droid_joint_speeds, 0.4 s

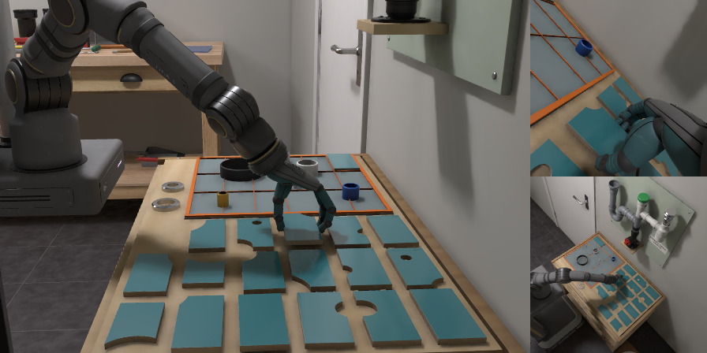R joints 53 46 20 83 22 25 -60, 539 -283 36, 0 0 -100, 100 0 0, 51, tips 13 8 105, 17 71 105, 3 72 105. Torso joints 482. Base. Camera 435 -1156 406, 5 95 -31, 100 -5 0

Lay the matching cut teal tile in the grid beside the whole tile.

[0.55, -0.55, 0.28, 0.67, 0.21, 0.04, -0.35, 0.55, 0.000, 0.000, 0.000, 0.000, 0.000, 0.000, 0.000, 0.000, 0.000, 0.000, 0.000, 0.000, 0.000]
